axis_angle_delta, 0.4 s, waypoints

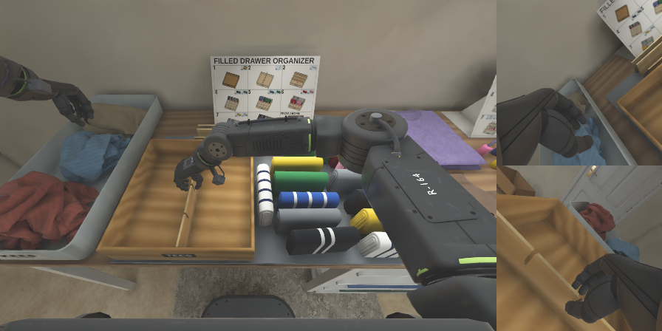R 432 170 84, 3 7 -100, -7 100 6, 18, tips 13 24 104, 18 54 105, 3 55 105, -11 55 102, -23 56 91. L 522 416 260, 0 0 -100, -100 1 0, 18, tips 13 -24 104, 18 -54 105, 3 -55 105, -10 -55 102, -23 -57 92. Base. Head 0 50. Camera 130 2 550, 64 0 -77, 0 -100 0

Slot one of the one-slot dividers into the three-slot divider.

right position: 0.6 -0.5 5.2; rotation: -0.03 0.01 -1.00 1.5; gripper: 1.8; thumb: 0.0 0.0 0.0; index: 0.0 0.0 0.0; middle: 0.0 0.0 0.0; ring: 0.0 -0.1 0.0; little: 0.0 0.0 0.0
left position: 0.0 0.0 0.0; gripper: 1.8; thumb: 0.0 0.0 0.1; index: 0.0 0.0 0.0; middle: 0.0 0.0 0.0; ring: 0.0 0.0 0.0; little: 0.0 0.0 0.0
base: 0.0 0.0 0.0
